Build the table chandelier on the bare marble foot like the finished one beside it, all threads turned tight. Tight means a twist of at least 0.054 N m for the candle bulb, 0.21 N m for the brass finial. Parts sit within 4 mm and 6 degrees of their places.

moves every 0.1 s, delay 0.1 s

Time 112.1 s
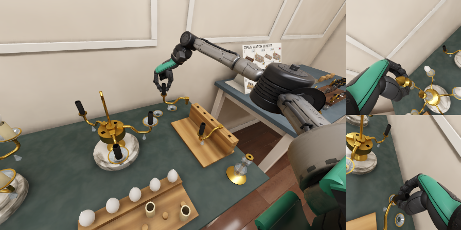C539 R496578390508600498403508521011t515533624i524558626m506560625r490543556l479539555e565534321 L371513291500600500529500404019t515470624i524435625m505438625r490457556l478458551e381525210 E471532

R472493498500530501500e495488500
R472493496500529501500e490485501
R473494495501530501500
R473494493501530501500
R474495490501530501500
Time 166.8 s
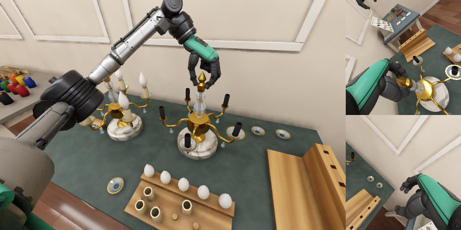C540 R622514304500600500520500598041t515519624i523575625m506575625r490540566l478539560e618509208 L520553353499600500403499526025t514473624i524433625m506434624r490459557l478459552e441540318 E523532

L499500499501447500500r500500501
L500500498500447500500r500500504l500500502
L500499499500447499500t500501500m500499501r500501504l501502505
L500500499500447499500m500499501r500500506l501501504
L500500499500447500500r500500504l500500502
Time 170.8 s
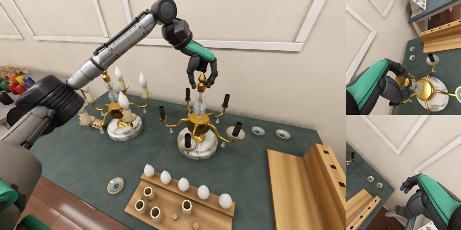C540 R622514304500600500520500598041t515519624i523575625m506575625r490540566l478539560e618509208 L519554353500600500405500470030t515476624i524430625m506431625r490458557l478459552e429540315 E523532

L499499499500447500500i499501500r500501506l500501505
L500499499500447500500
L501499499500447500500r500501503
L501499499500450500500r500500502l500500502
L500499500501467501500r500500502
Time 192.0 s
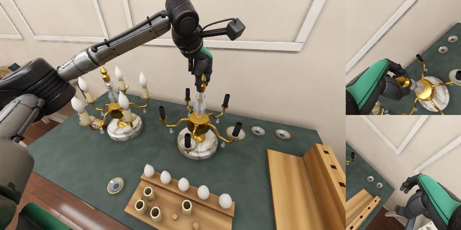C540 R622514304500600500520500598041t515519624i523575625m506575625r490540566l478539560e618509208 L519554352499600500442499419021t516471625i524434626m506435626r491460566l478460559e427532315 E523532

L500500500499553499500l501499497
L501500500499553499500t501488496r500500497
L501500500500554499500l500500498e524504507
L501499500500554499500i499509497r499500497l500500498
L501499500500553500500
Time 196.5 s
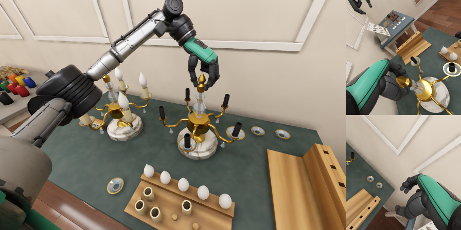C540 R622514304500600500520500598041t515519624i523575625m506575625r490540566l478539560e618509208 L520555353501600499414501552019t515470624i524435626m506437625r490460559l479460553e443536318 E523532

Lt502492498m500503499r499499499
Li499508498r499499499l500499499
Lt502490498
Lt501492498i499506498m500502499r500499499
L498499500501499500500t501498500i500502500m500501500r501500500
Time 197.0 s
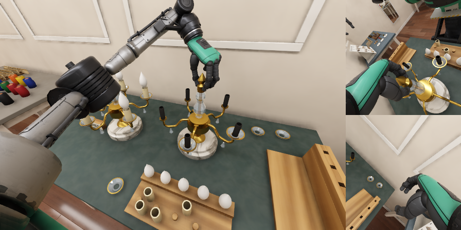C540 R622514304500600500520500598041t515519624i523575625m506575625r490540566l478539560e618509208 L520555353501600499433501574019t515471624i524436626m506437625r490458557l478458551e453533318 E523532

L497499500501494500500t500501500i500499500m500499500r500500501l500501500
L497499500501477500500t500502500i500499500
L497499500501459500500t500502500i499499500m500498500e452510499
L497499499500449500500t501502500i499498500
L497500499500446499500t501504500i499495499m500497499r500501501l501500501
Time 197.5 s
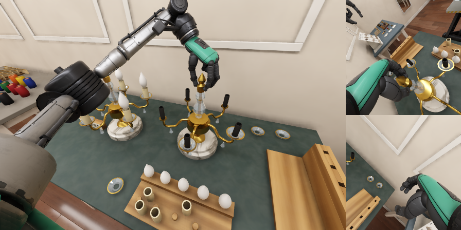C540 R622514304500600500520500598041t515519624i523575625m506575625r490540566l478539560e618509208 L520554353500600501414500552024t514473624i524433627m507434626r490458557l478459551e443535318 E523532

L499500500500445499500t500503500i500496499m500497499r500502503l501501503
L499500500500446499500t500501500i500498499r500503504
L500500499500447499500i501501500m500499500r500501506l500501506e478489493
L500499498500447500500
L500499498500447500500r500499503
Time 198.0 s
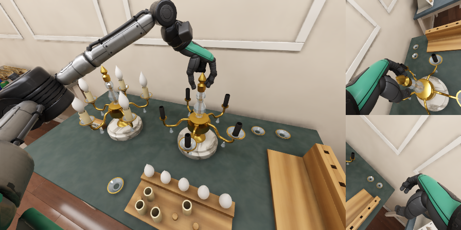C540 R622514304500600500520500598041t515519624i523575625m506575625r490540566l478539560e618509208 L519554353500600500405500470032t515476624i523429626m507430625r490461561l479460554e424535314 E523532

L500500499501447500500r500500502l501500502
L500500500501447500500r500500501
L501499499500450500500r500500501
L501499499500467500500e523491505
hold
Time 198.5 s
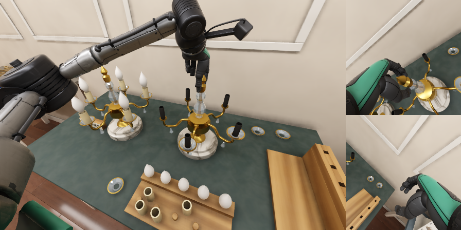C540 R622514304500600500520500598041t515519624i523575625m506575625r490540566l478539560e618509208 L519554352501600500467500406031t515476624i524430626m507430625r490460566l479461559e431529316 E523532

hold
L499499499500500500500
hold
hold
L501500500499501500500t500497500i500505500m500502501
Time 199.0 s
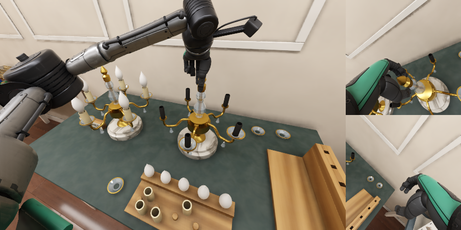C540 R622514304501600500520500598041t515519624i523575625m506575625r490540566l478539560e618509208 L519554352501600501487501401031t515476624i524430626m507430625r490460566l479461559e434528316 E523532

L502501500499506500500t500495500i500507500m500504501
L502501500499523500500t500495500i500507500m500505500
L501501500500541500500t500495500i499502499m500506499
L499500500500551500500t500497499i499504499m500502499e473510493
L499500500500553500500t500492497i499506498m500503498r500499498l500500498
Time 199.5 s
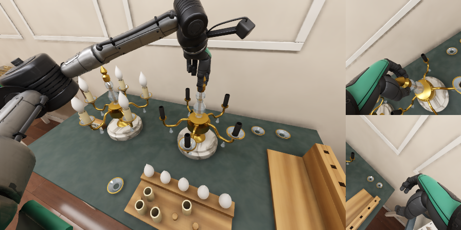C540 R622514304500600500520500598041t515519624i523575625m506575625r490540566l478539560e618509208 L520554352500600499458499409022t516472625i524435626m507435626r490460566l479461559e429530315 E523532

L500500501500553499500t500487496i499509498m499506498r500500497
L500500501500553499500i499509497m499507497r500500497l501500497
L500499501500554499500t499487497r500500497
L500499501500554499500t499487496m500506498r500500497l501500498
L501499501499553499500r500500497l500500498e534501508
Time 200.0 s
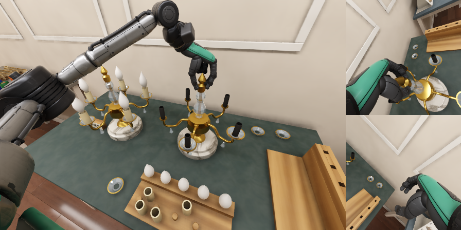C540 R622514304500600500520500598041t515519624i523575625m506575625r490540566l478539560e618509208 L520555352499600500404499470020t516471624i524437625m506436625r490460563l479461557e427536315 E523532

L501499501499553499500r500500497l500500498
L501499501500554499500
L501499501500550499500r500499497l500499498
L501499500500533500500
hold
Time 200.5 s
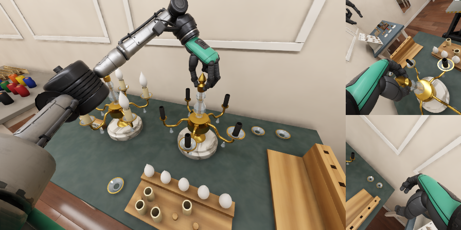C540 R622514304501600500520500598041t515519624i523575625m506575625r490540566l478539560e618509208 L520555353501600500425501566020t517470624i525436625m506435625r490460558l479460553e448534318 E523532

Lt498487496r499499499l500499499
L501498500500500500500
hold
Lt498490498i499506499m500504499r500499499
L501498501500499500500t499497499i500502499m500501499r501500500
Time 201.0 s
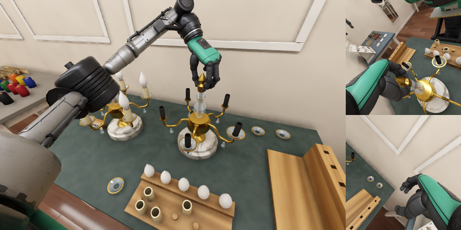C540 R622514304501600500520500598041t515519624i523575625m506575625r490540566l478539560e618509208 L520555353501600500433501574020t516470624i525436625m506436625r490459557l478459552e453533318 E523532

L501497501500494500500t500501500i500499500m500499500r500501500
L501498501500477500500i500499500m500499500e474503501
L500499500500459501500t500501500i499498500m500498500
L498500499500449500500t500501500i499498500m500497500
L498499499500447500500t500502500i500498500m500497500
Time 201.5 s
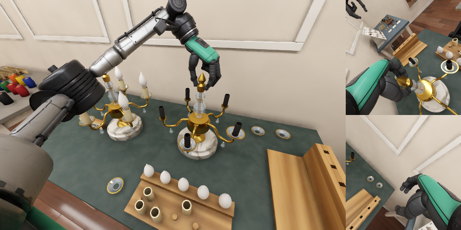C540 R622514304500600500520500598041t515519624i523575625m506575625r490540566l478539560e618509208 L520554353500600500410500543025t516473624i524434626m506434625r490459557l478459552e443534318 E523532

L499499499500447500500r500499500
L500499498500447500500i500498500r500500501l500501501e467493491
L500499498500447499500t499501500r500501504l500500503
L499499499500447499500r500501503l500501503
L500500499500447500500r500500506l501503504
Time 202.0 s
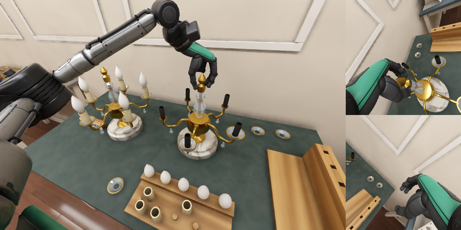C540 R622514304500600500520500598041t515519624i523575625m506575625r490540566l478539560e618509208 L520554353500600500412500453029t516475624i524431626m506431625r490460559l478459554e424534314 E523532

L500500499500446500500l501502503
L501500499500446500500r500500504l501501503e524486506
L500499500500450500500i499500500
L500498500500468501500r500500502
L500499500500486501500l500500501
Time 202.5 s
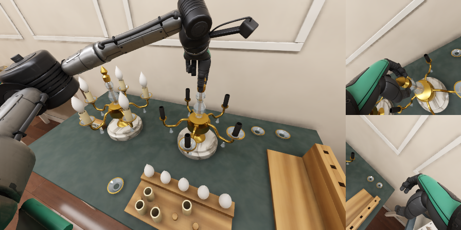C540 R622514304500600500520500598041t515519624i523575625m506575625r490540566l478539560e618509208 L520554352501600500475500403030t515475624i524430626m506431625r490460565l479462558e431528316 E523532

hold
Ll500499501
hold
hold
L499501499500502500500t500495500i500506500m500505500
L499501499500507500500
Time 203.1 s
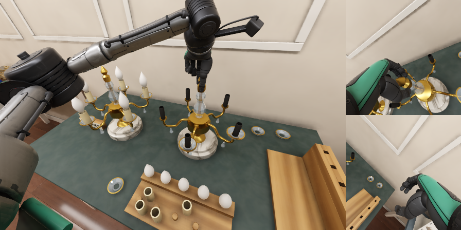C540 R622514304500600500520500598041t515519624i523575625m506575625r490540566l478539560e618509208 L520554352501600500487500401030t515475624i523430626m506431625r490460566l479461559e434527316 E523532

L499501499500523500500i500506500m500505500
L499501500500541500500t500498499i500502499m500501499e474507494
L499500500499551500500t500493498i500505498m500503498r500500499l500500499
L500500500499553500500t500488497i499507498m500504498r500500497l500500497
L501499500500553499500t500488497i499509498m500505499l501500497
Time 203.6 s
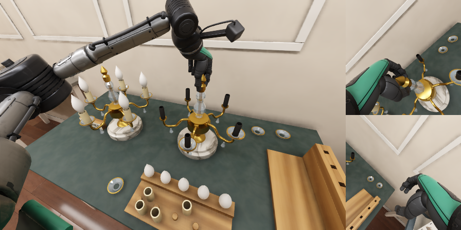C540 R622514304500600500520500598041t515519624i523575625m506575625r490540566l478539560e618509208 L519555352500600500442499419021t516471624i524434626m506436625r490460566l479461559e426530314 E523532

L501499500500553499500t501488497i499510498r500500497
L501499500500553499500i499510497m500505498r500500497l501499498
L501499499500554499500r500500497l500500498e524505507
L501499499500554499500t502487496r500500497l500500498
L501499499500553499500r500500497l500500498
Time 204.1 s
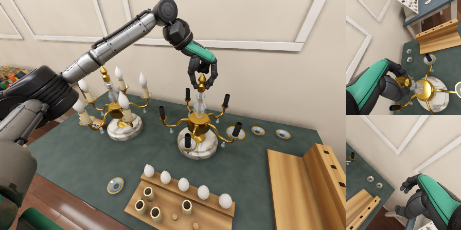C540 R622514304500600500520500598041t515519624i523575625m506575625r490540566l478539560e618509208 L520555353500600500401500489019t515470624i524436626m506437625r490460561l479460555e429535316 E523532

L501499499500553500500
L501499499500550500500m500504499r500499498l500499498
L500499499500533500500
hold
Lt497486496m500502499r500499499l500499499
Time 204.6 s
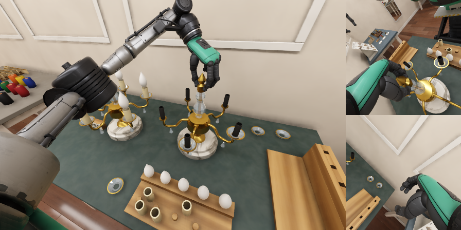C540 R622514304500600500520500598041t515519624i523575625m506575625r490540566l478539560e618509208 L520555353501600499431501573019t518471624i524435625m506439624r490459558l479459552e452533318 E523532

L499499499501500500500
hold
Lt501489497i498508498m500503499r499499499
Lt502491498i499507498m500502499
Lr500499499
Lt501493499i499505499
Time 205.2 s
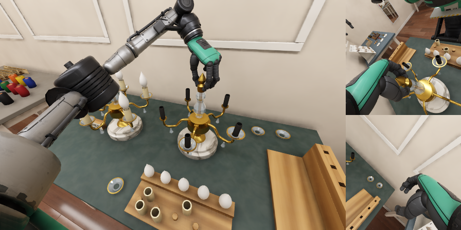C540 R622514304500600500520500598041t515519624i523575625m506575625r490540566l478539560e618509208 L520555353501600500433501574019t515471624i524436625m506437625r490458556l478458551e452533318 E523532

L499498500500499501500t500497500i499502500m500501500
L499498500500495501500t499500500i500499500m500499500r500501500
L499499500500478500500t500501500i500499500m500499500e473503501
L498499500500459500500t500502499i500498499m500498499
L497499499500449500500t500502499i500498500m500497500
L498499498500447500500t500503500i500497500m500497500
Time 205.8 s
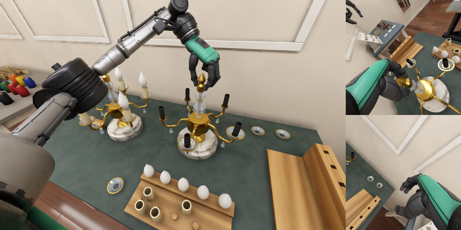C540 R622514304500600500520500598041t515519624i523575625m506575625r490540566l478539560e618509208 L520554353500600500420500559023t514473624i524434626m506436625r490458556l478458551e442534318 E523532

L499500499500446500500t500501500e458498491
L500501499500446500500
L500500499501447499500t501500500m500499500r500501502l500501504
L500499498501447499500m500499500r500501506l500501503
L500499499500447499500r500501505l501502506
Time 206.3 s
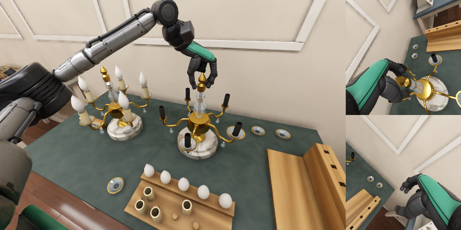C540 R622514304500600500520500598041t515519624i523575625m506575625r490540566l478539560e618509208 L519554352499600500408499461029t515475624i524431626m506432625r490459557l478459552e424533314 E523532

L500499499500447500500l500500503e513484503
L500499499500447500500m500499501r500499504l500500503
L501498499501450500500l500500502
L501499500500467501500t500501500r500500502
L500499500500486501500r500500502
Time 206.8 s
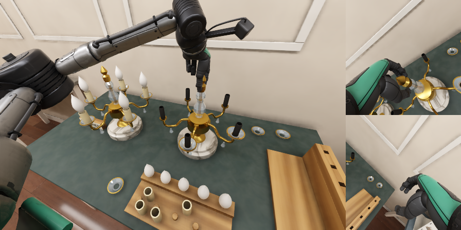C540 R622514304500600500520500598041t515519624i523575625m506575625r490540566l478539560e618509208 L519554352501600500467500406030t515475624i524431626m506431625r490459564l478460558e430527316 E523532

Lr500501501l501500501
hold
Ll500501501
hold
L501501500
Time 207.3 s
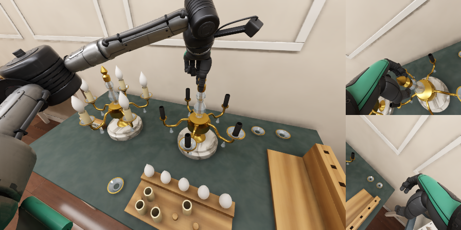C540 R622514304501600500520500598041t515519624i523575625m506575625r490540566l478539560e618509208 L519554352500600500487500401031t515476624i524431626m506430626r490460566l479461559e434526316 E523532

hold
hold
hold
L500499499500501500500t500498501i500504500m500504500
L500499499500502499500t500493501i500506500m500506500
L500500500500503499500t500490500i500506499m500506499
